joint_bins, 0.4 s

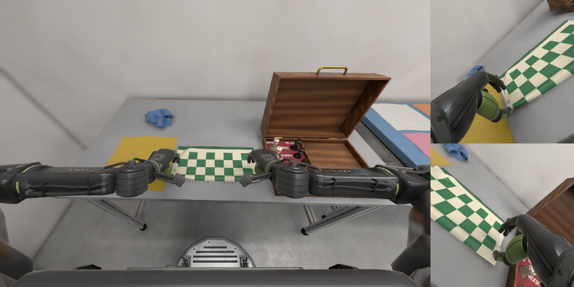R joints 66 55 -91 142 17 -82 85, 392 -147 54, 19 2 -98, 97 11 19, 44, tips 15 18 124, 24 76 125, 6 77 125, -10 40 66, -21 39 60. L joints 74 59 -99 142 18 -76 87, 394 160 52, 19 -2 -98, -97 13 -19, 44, tips 15 -18 124, 24 -76 126, 6 -76 125, -10 -40 66, -21 -39 59. Torso joints 345. Base. Head 0 49. Camera 99 0 531, 66 0 -75, 0 -100 0

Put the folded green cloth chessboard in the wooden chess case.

141 135 137 127 158 143 107 123 128 127 128 128 129 128 128 128 128 128 128 128 128 128 128 142 133 136 124 158 142 107 125 128 129 128 128 127 128 128 127 128 128 128 128 128 128 128 128 128 128 128 128 128
